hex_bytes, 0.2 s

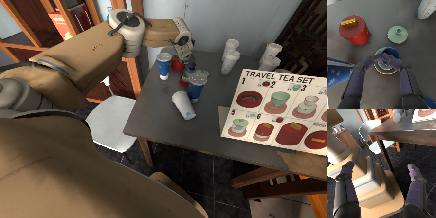R 307 508 -75, -68 27 68, 72 40 56, 126, tips 0 -74 146, 0 74 147. L 146 410 658, 28 76 58, 87 5 -49, 0, tips 0 7 145, 0 -6 146. Base. Camera 1287, 0 78 62, 100 0 0

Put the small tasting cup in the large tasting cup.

7FE8017FC8008008000008008008008008008007707F987889B7FA888FFF800800800800800800800800800
